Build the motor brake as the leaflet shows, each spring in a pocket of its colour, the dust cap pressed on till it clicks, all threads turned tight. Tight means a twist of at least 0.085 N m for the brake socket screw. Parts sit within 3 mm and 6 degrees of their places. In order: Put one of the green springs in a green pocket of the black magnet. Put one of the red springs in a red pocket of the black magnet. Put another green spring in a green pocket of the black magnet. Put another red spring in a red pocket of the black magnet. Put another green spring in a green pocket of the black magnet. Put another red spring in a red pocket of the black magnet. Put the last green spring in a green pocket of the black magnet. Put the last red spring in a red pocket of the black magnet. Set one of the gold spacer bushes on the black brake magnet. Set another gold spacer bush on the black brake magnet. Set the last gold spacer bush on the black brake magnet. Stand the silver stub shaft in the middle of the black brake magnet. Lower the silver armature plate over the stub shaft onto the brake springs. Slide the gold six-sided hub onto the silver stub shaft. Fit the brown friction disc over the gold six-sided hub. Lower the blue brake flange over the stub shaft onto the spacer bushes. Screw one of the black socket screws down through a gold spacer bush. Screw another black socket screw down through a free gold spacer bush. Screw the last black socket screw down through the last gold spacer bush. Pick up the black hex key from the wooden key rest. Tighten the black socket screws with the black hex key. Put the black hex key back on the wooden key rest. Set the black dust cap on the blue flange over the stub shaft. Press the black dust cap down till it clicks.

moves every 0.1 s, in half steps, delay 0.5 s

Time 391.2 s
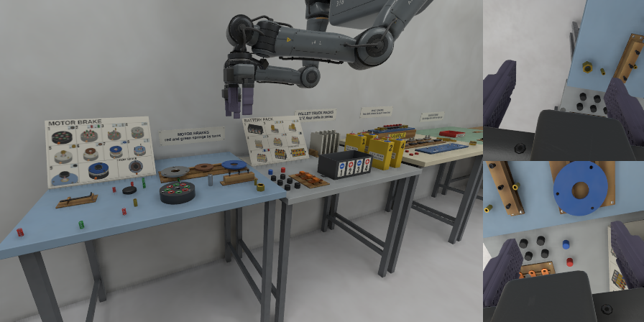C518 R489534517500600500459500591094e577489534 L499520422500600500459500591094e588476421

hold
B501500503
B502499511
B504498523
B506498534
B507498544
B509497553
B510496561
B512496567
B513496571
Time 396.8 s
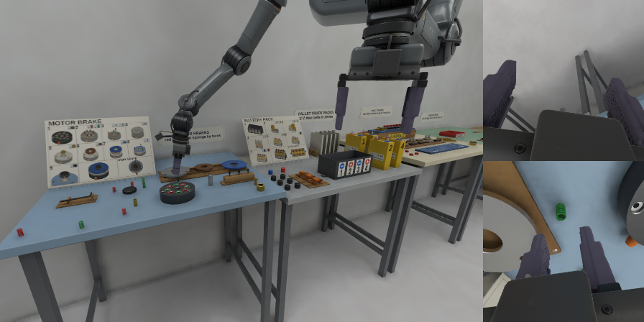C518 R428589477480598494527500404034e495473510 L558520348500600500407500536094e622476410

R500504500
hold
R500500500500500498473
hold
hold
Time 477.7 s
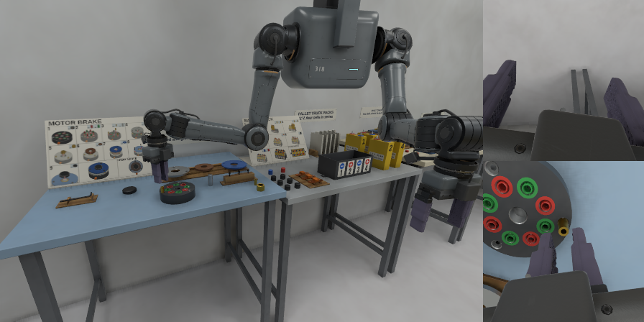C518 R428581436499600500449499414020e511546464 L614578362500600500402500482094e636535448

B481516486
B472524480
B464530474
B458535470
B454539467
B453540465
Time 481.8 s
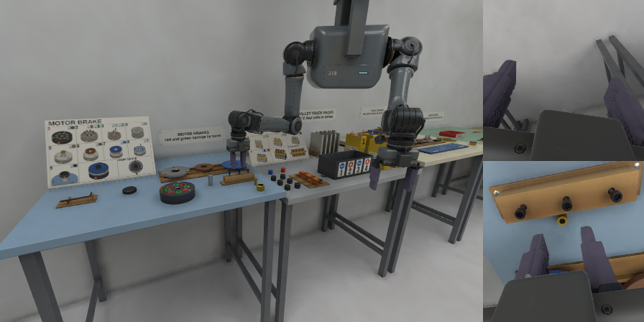C518 R495588492498600503409500459036e564548548 L619578414500600500400500509094e663535491

R500536500
R500530500
R500526500500502500500
R500522500
R498512500
hold
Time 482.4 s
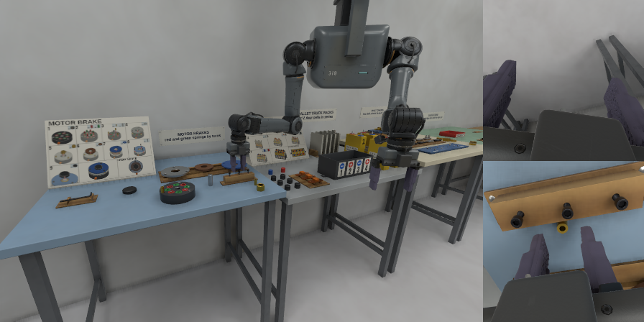C518 R495593492499600503409500459036e565548548 L619578414500600500400500509094e663535491

R500500500
R502500500500500500471
hold
R500500500
hold
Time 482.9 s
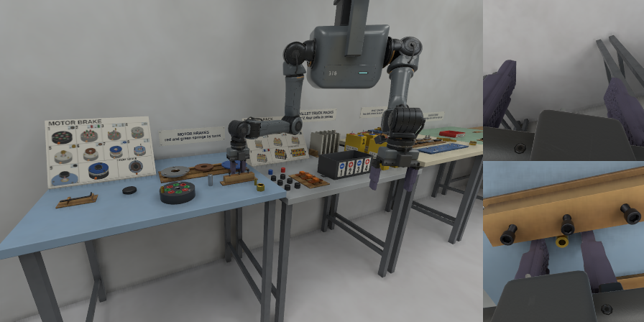C518 R495598492499600503409500459036e565548548 L619578413500600500400500509094e663535491

hold
hold
hold
hold
R500474500
R500446498
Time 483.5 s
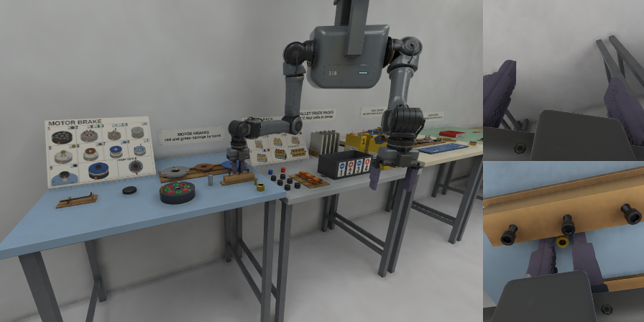C518 R495598492499600503409500459011e565548548 L619578413500600500400500509094e663535491

R495422495500498500500
R487412488
R464438461500492500500
R439472434500486500500
R429492423500484500500
R427498421500484500500
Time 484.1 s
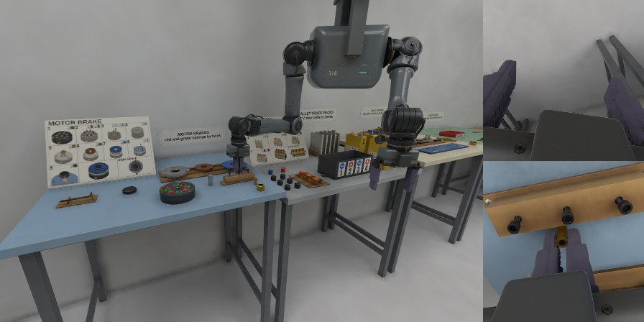C518 R495590491499600503409500459011e564548547 L619578414500600500400500509094e663535491

R429502421500484500500
R429502421498484502500
R427502423498486502500
R427502423500486500500
R429502421500484502500
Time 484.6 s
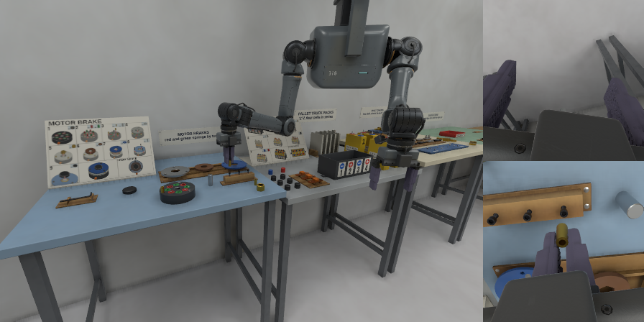C518 R482579477499600503414501450011e547546531 L618578413500600500400500509094e663535491

R431504421498484502500
R443514437498486502500
R457526453498490502500
R477536473
R491536489
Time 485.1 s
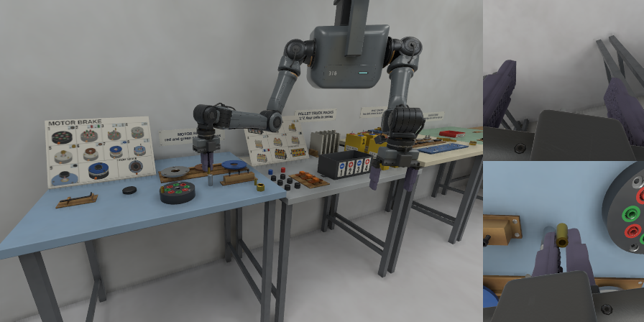C518 R462579455499600504422501438011e526534512 L619578414500600500400500509094e663535491

R498526498500498500500
hold
hold
hold
R502502500
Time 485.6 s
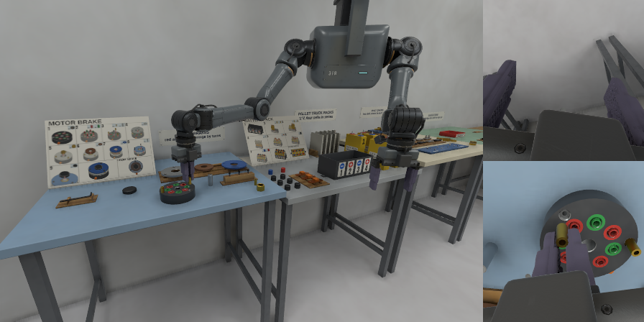C518 R450585442498600503428500431011e515522503 L618578413500600500400500509094e663535491

R502504498
R502508498
R502510498
R500512498
R500512498
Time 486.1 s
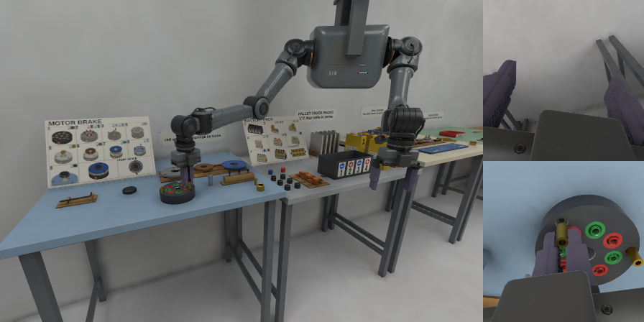C518 R450587442498600503428500430011e515522503 L619578414500600500400500509094e663535491

R500510500
hold
R500502500
hold
hold
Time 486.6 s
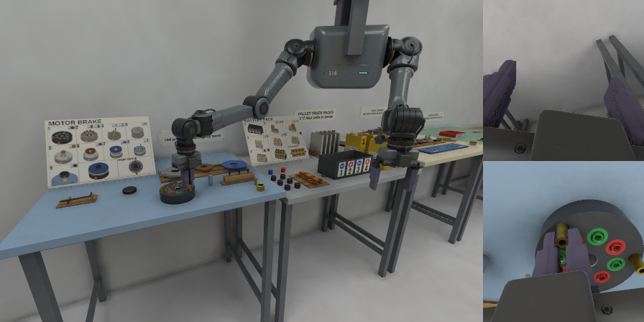C518 R450590441498600503428500430011e515521502 L618578413500600500400500509094e663535491

R500502500500500500510
R500502500500500500509
hold
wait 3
R500496500
R500478500
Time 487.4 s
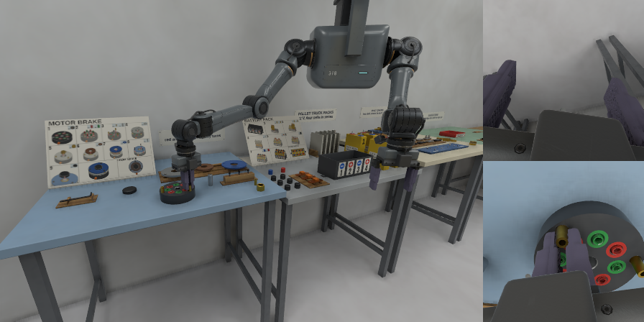C518 R450591441498600503428500430016e515521502 L619578414500600500400500509094e663535491

R504460500500500500516
R527456511
R557462527
R580482540
R590496543498500498500
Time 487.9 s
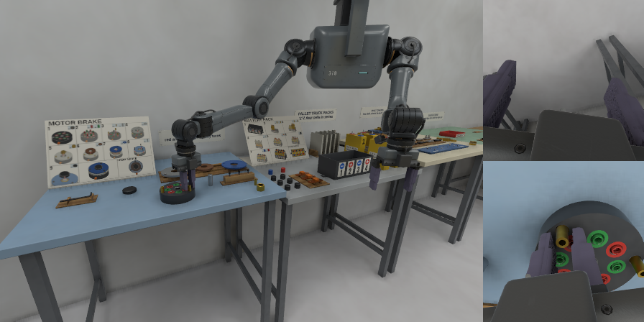C518 R450589441498600503428500430020e515522503 L619578414500600500400500509094e663535491

R592502543
R592504543
R592504543500500498500e570538555
R592504543
R592504543500500498500
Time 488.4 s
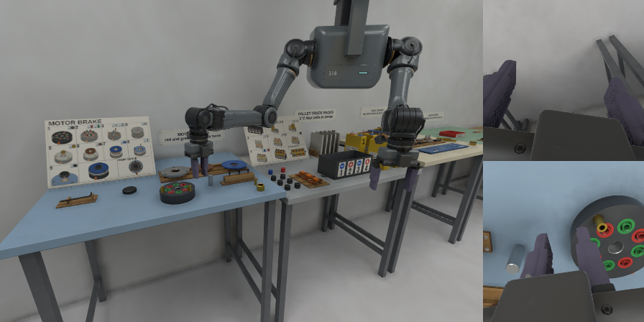C518 R466581448498600501428499430036e530535512 L619578414500600500400500509094e663534491

R590502543
R590502543498500498500
R588504543
R576510537500500498500
R561516529
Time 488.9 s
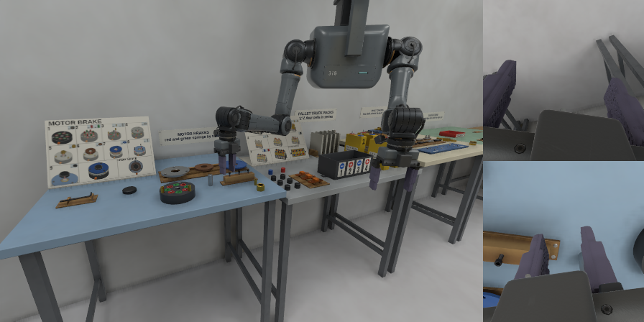C518 R491581461498600501428499430036e550546527 L619578414500600500400500509094e663534491

R540524517500500498500
R519530508
R506522503
hold
hold
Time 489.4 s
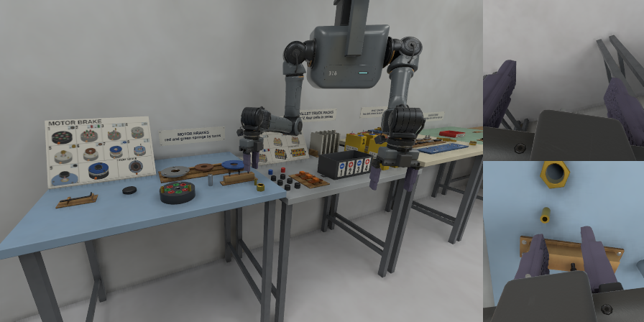C518 R513583471499600500428499430036e565548543 L619578414500600500400500509094e663534491

hold
R500516500
R498532500
R498534502
R498528502
R500526500
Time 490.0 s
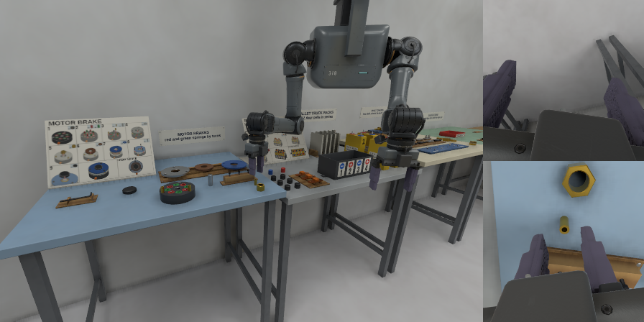C518 R515588473500600500428500430036e567548545 L619578413500600500400500509094e663535491

R500522500
hold
R500502500
R500500500500500500470
hold
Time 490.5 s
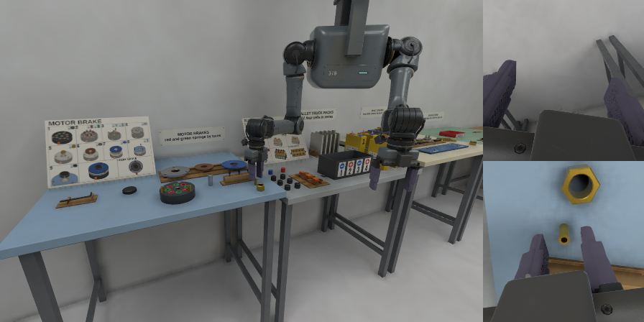C518 R515595473500600500428500430036e567548546 L619578414500600500400500509094e663535491

hold
hold
hold
hold
hold
hold
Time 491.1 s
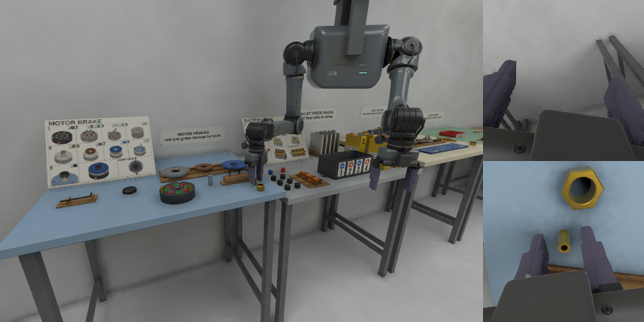C518 R515598473500600500428500430036e567548547 L619578414500600500400500509094e663535491

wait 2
R500474500
R498446498
R494424497
R482416498
R449440492
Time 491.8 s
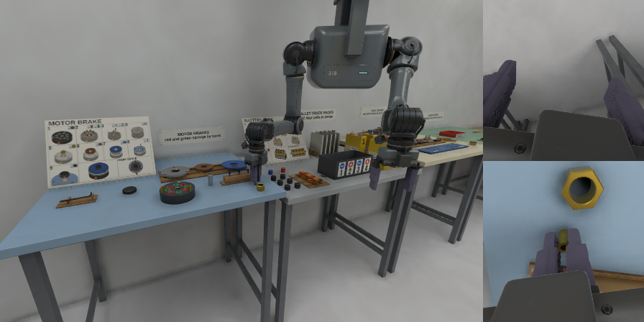C518 R515597473500600500428500430011e567548547 L619578414500600500400500509094e663535491

R413474484
R395492481
R393500481
R397502484
R397502484
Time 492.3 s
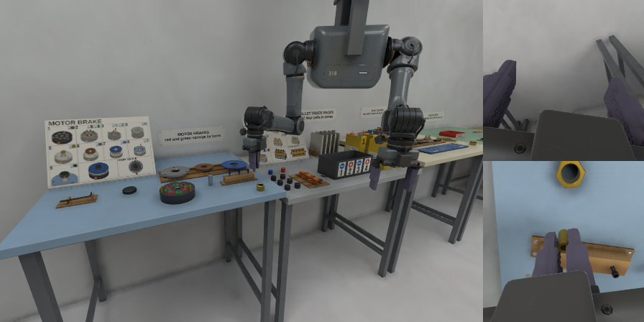C518 R509580472500600500428500430011e565548540 L619578414500600500400500509094e663535491

R395502481
R395500481
R395500483
R395502483
R395502481
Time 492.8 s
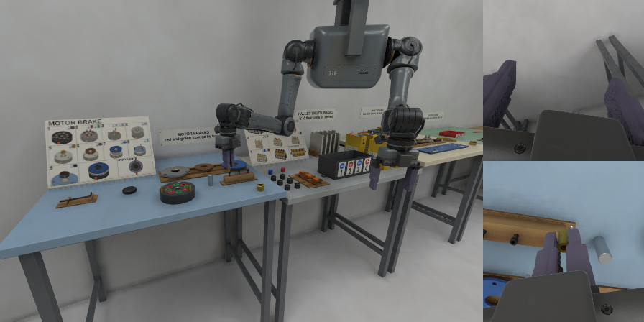C518 R481579467501600500428501430011e547545525 L619578414500600500400500509094e663535491

R399502482
R415512486
R435522490
R463532493
R484536496
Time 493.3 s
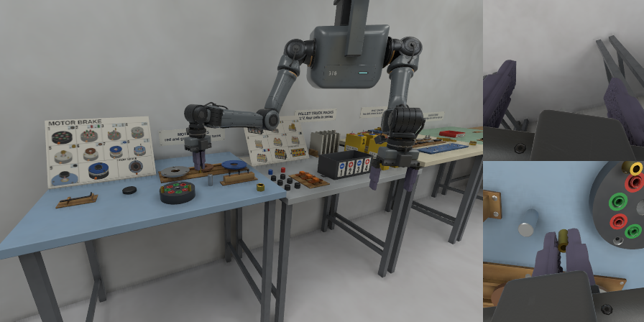C518 R452580462501600500428501430011e524534514 L619578414500600500400500509094e663535491

R496524500
hold
hold
hold
R502502500
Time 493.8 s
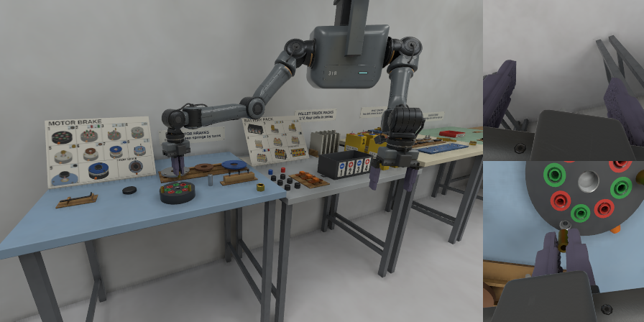C518 R436586459500600500428500430011e510522510 L618578413500600500400500509094e663535491

R502506498
R500510498
R500510498
R500510498
R500510500
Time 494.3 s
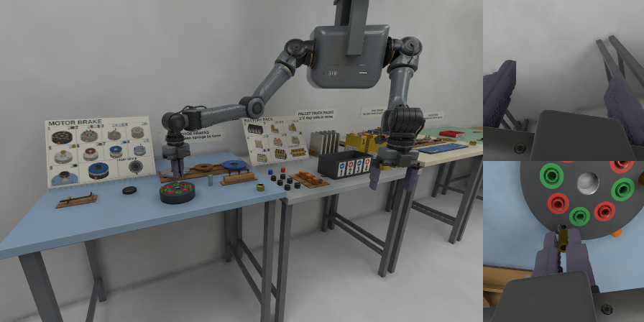C518 R436587459500600500428500430011e510522510 L619578413500600500400500509094e663535491

R500510500
R500512500
R500506500
hold
hold
